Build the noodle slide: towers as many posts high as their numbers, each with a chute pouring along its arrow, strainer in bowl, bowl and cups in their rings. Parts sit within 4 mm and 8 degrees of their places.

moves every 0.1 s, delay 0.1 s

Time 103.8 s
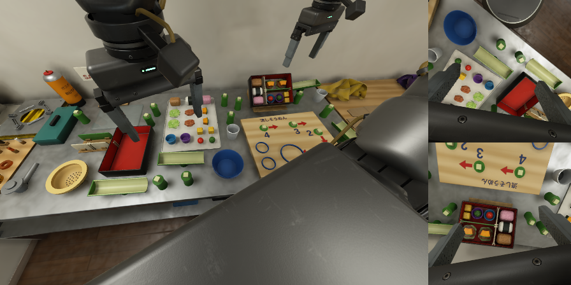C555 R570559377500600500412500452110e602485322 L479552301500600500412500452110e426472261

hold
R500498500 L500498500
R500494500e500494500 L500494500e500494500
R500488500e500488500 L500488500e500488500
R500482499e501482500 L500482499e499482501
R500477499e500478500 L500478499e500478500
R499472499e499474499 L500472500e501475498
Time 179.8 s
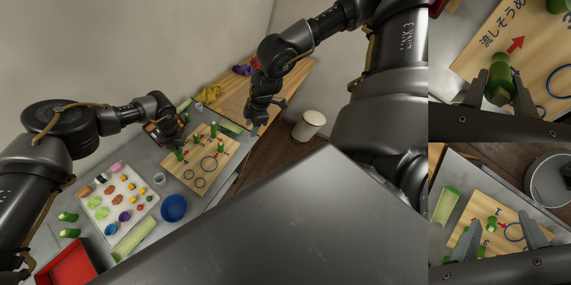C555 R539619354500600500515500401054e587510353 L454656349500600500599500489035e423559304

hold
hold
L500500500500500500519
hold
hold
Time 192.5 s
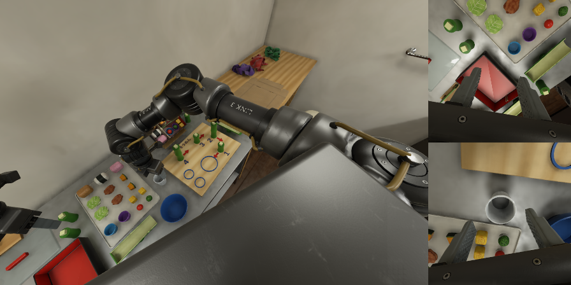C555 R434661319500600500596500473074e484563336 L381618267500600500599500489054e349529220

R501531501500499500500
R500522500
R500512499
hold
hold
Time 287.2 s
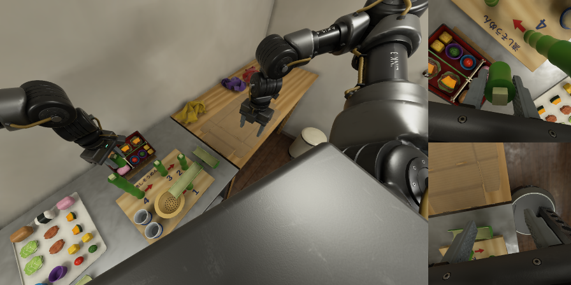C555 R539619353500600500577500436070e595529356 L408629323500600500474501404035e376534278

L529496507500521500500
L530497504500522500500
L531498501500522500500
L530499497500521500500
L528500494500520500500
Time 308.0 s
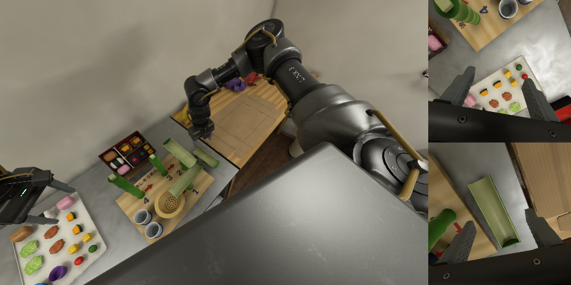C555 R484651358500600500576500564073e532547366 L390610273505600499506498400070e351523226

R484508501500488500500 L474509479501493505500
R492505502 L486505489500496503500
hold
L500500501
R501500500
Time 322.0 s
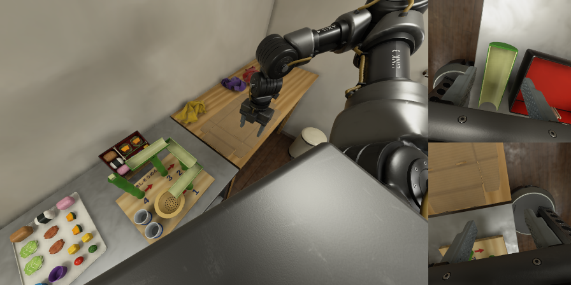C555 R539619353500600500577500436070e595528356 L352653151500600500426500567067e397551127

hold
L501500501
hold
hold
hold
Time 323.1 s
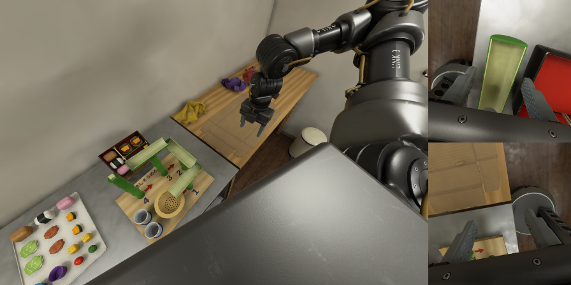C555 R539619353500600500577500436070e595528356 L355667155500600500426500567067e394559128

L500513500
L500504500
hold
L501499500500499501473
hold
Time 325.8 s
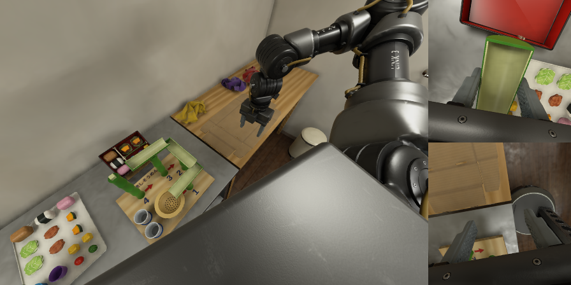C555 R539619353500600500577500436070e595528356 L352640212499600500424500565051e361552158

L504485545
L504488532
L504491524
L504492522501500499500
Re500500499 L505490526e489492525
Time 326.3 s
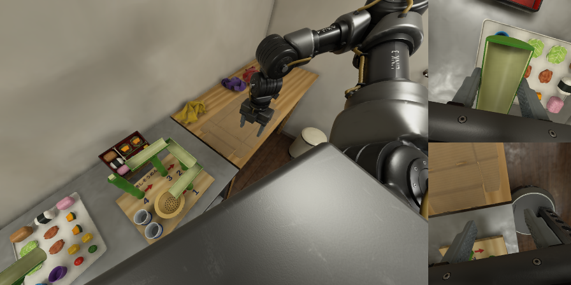C555 R539619353500600500577500436070e595528356 L354634230499600500424500565051e353552173

L507483536
L510475549
L513469555e486468560
L516472553499499500500e490464556
L516470552e496458556
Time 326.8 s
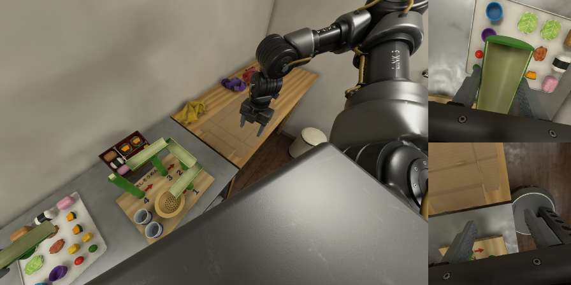C555 R539619353500600500577500436070e595528356 L359625249500600500424500565051e347541195

L516471549e501460553
L517470549e505462551
L517471549e509465550
L520471550501499500500e514464550
L523473549e516468547
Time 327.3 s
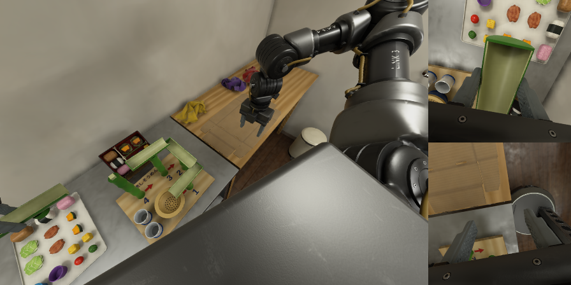C555 R539619353500600500577500436070e595528356 L367611274500600499423500564051e351523221

L528475547e518473547
L533478544e519479546
L539481541e521482545
L543484538e523485544
L547487535e525487543
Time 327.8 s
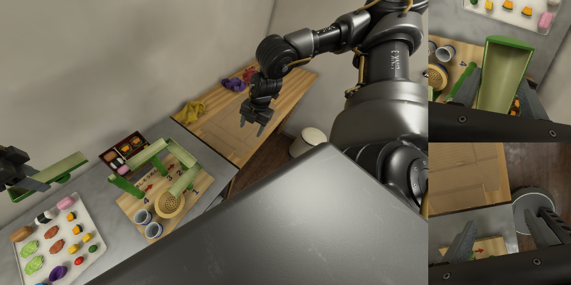C555 R539619353500600500577500436070e595528356 L384599297499600500423500564051e360512243

L545489531e525489539
L537492524500499500500e521492531
L526495516e515495521
L513497507
L504499502
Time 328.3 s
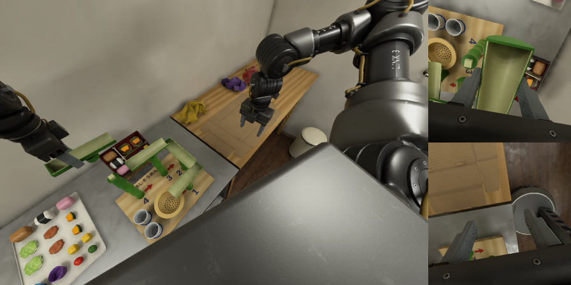C555 R539619353500600500577500436070e594528356 L399596307499600500422500563051e369508257

hold
hold
L507504490
L515508481500501500500
L519512474
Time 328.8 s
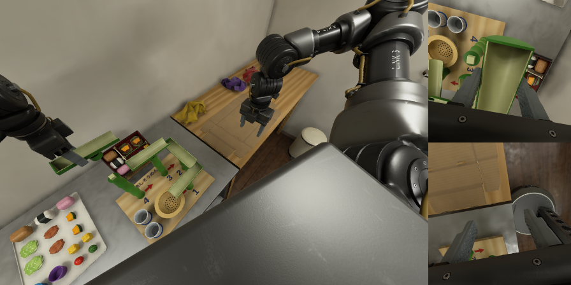C555 R539619353500600500577500436070e595528356 L402596305499600500422500563051e369509256

L519514474
L515516478500500499500
L511516485
L506515492
L503513497
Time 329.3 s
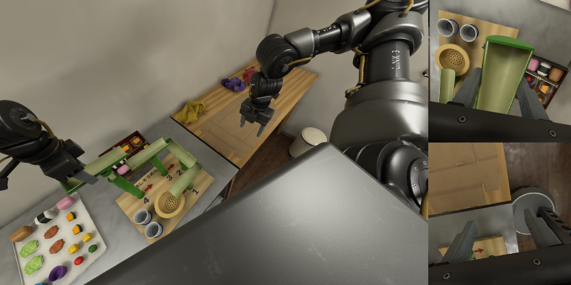C555 R539619353500600500577500436070e595528356 L409603296500600500423500564051e367513257

L501510499e500504504
L500508500e501502503
L500508500
L500509500
L500508500
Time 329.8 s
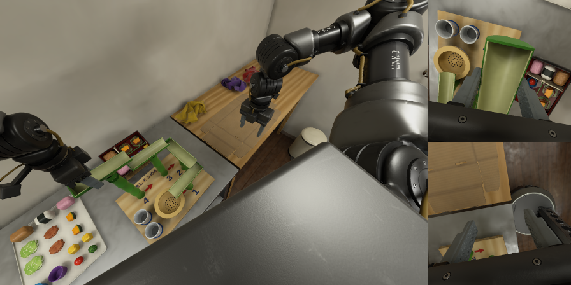C555 R539619353500600500577500436070e595528356 L409608295500600500423500564051e367515258

L499508500
hold
L500502500
hold
hold
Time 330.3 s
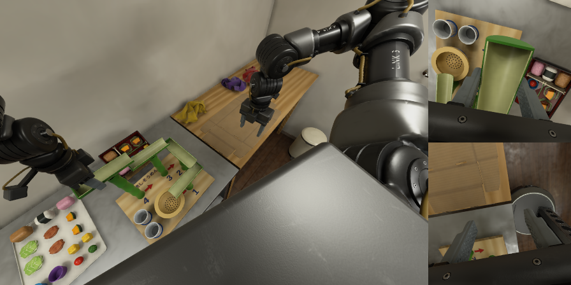C555 R539619353500600500577500436070e595528356 L409611295500600500423500564051e366517259

hold
L500501500500501500519
hold
hold
hold
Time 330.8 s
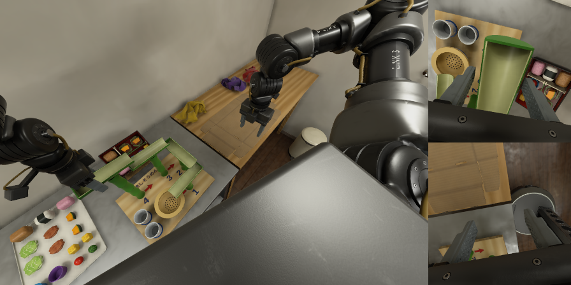C555 R539619353500600500577500436070e595528356 L409611295500600500423500564070e366517259

L500493499
L500481499
L496468496
L489461490
L478467480
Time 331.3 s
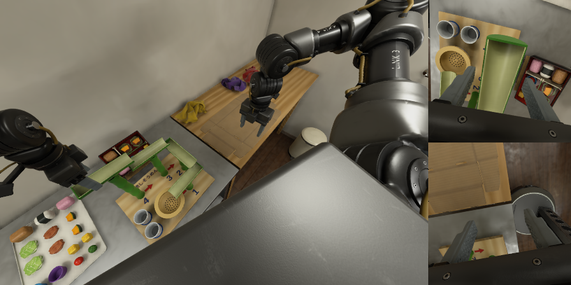C555 R539619353500600500577500436070e595528356 L406599293500600500423500564070e366511253

L467482469e482492453
L459497463e480497448
L456502460e482500444
L456503461e482506443
L457502461e483514443
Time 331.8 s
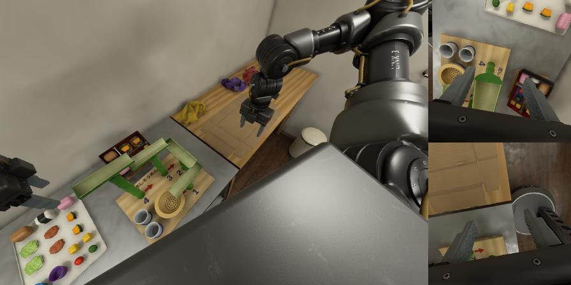C555 R539619353500600500577500436070e595528356 L387598275500600501423500564070e357510228

L458502461e485519445
L457502461e488522445
L456502461e493520447
L456503461e498517450
L462502466e500514457
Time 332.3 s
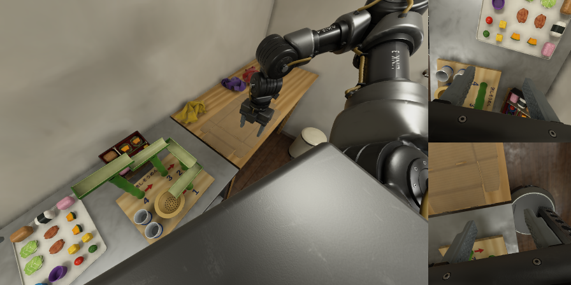C555 R539619353500600500577500436070e595528356 L367599257501600501424500564070e352519201

L471501474e502510469
L481500483e503503482
Le502500493
hold
hold
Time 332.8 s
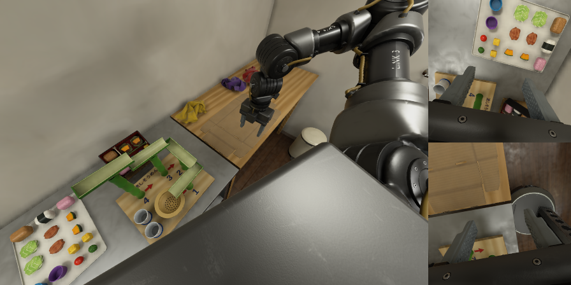C555 R539619353500600500577500436070e595528356 L360599251500600500424500564070e352522192

hold
hold
hold
hold
L500500500
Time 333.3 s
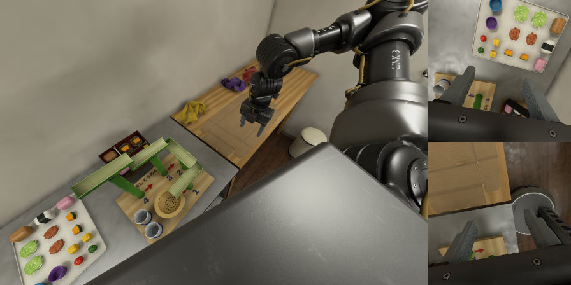C555 R539619353500600500577500436070e595528356 L360599251500600500423500564070e352522192

hold
hold
hold
hold
hold
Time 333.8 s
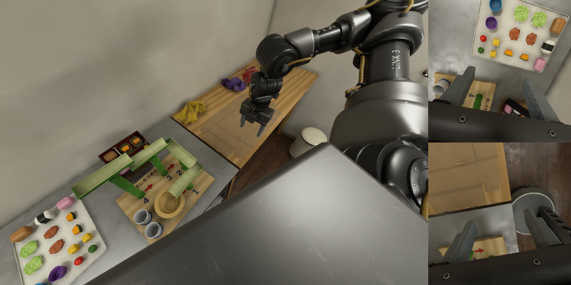C555 R539619353500600500577500436070e595528356 L360599251500600500423500564070e352522192

hold
hold
hold
hold
hold
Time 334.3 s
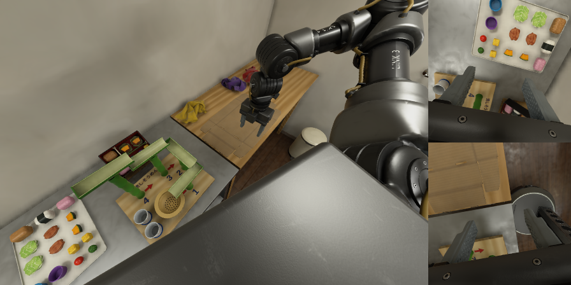C555 R539619353500600500577500436070e595528356 L360599251500600500423500564070e352522192

done
